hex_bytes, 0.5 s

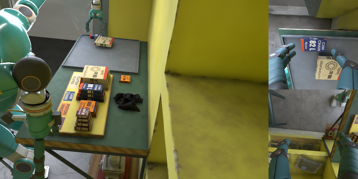R -183 489 391, 0 100 -1, -11 1 99, 126, tips 0 -75 146, 12 74 147, -12 74 147. L -209 588 1520, 0 100 0, 100 0 -7, 99, tips 0 59 146, 12 -57 147, -12 -57 147. Base. Camera 654, 5 57 82, 100 -9 0

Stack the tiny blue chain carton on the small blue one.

8008008008008008000008008008008008008008008008008248129428007FE7E236F800800800800800800800800800800800800
